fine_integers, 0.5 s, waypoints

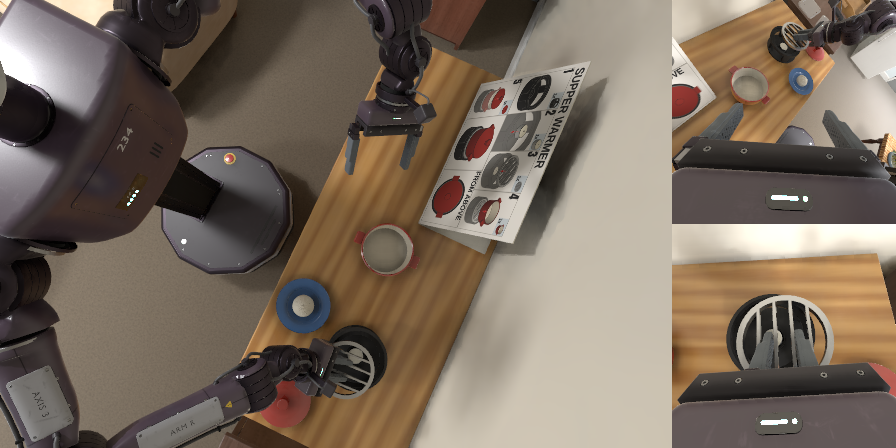R 617 -196 99, 67 6 -74, 9 -100 0, 28. L 470 221 312, 20 -70 -68, -74 -57 36, 110. Camera 480 19 1099, -4 8 -100, 89 46 0
61679,-19592,9897,-29017,-1396,-11130,2849,46977,22078,31222,22395,-9068,6513,11000

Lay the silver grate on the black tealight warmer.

63175,-16947,8012,-29020,-1386,-11152,1778,47023,22175,31220,22397,-9071,6525,11000
